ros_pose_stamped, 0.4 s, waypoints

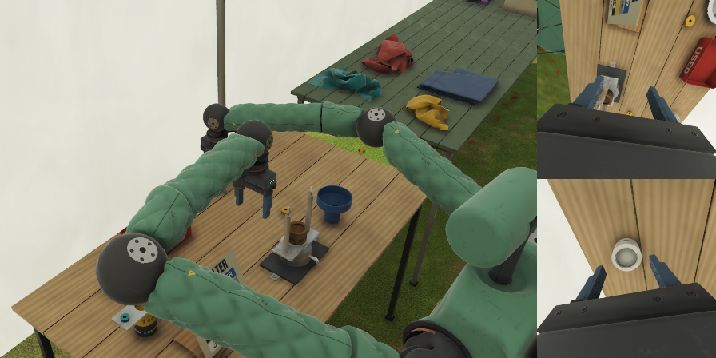R 1041 -126 85, 0 0 -100, -99 -16 0, 76. L 661 82 270, 0 0 -100, 99 16 0, 76. Base. Camera -122 862 1169, 55 -59 -59, -71 -70 4
right_pose: {position: {x: 1.0407, y: -0.1256, z: 0.0846}, orientation: {x: -0.762, y: 0.647, z: -0.002, w: 0.001}}
right_gripper: {position: 0.0760}
left_pose: {position: {x: 0.6607, y: 0.0820, z: 0.2697}, orientation: {x: -0.649, y: -0.760, z: 0.001, w: 0.002}}
left_gripper: {position: 0.0757}
base: {forward: 0.0000, left: 0.0000, turn_left: 0.000}

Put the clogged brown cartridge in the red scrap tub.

right_pose: {position: {x: 1.0414, y: -0.1287, z: 0.0834}, orientation: {x: -0.763, y: 0.646, z: 0.000, w: 0.001}}
left_pose: {position: {x: 0.6427, y: -0.0246, z: 0.2534}, orientation: {x: -0.650, y: -0.760, z: -0.003, w: 0.001}}
base: {forward: 0.0000, left: 0.0001, turn_left: 0.001}
